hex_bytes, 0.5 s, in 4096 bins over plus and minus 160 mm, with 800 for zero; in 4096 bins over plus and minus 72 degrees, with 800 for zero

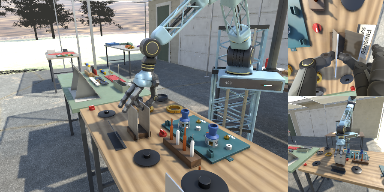R -11 359 867, -12 99 -5, -91 -13 -40, 0, tips 0 -12 173, 30 106 171, 0 7 174, -30 107 170. Base. Camera 1362, -1 33 94, 100 3 0

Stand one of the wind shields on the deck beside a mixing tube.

8017F97F0800800800FFF8008008008007D881C8008008008007ED806800800800
